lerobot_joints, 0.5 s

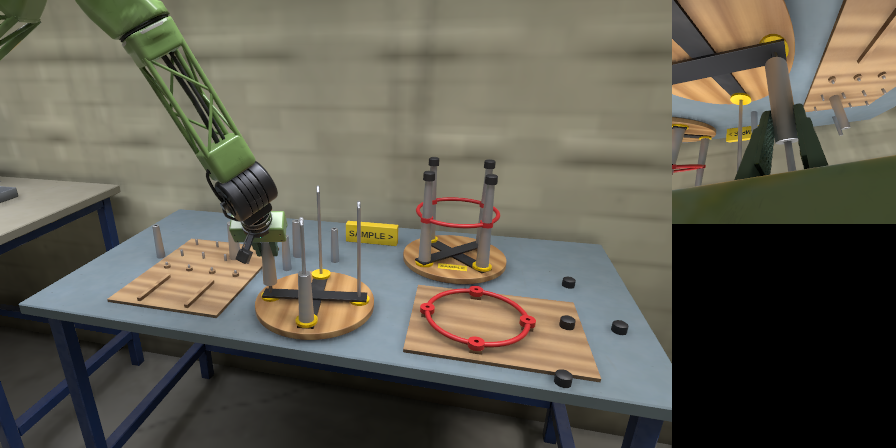R joints 8 47 107 68 38 -138, 884 28 127, 21 55 -81, -94 34 -1, 25. Torso joints 655. Base. Camera 739 -944 584, 28 88 -37, 95 -31 -2
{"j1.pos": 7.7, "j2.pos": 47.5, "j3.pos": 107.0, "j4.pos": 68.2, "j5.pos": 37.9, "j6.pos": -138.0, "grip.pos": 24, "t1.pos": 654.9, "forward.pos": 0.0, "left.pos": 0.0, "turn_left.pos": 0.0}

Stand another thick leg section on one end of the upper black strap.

{"j1.pos": 7.7, "j2.pos": 49.3, "j3.pos": 107.1, "j4.pos": 70.6, "j5.pos": 37.1, "j6.pos": -141.0, "grip.pos": 0, "t1.pos": 655.1, "forward.pos": -0.2, "left.pos": 0.1, "turn_left.pos": 0.0}
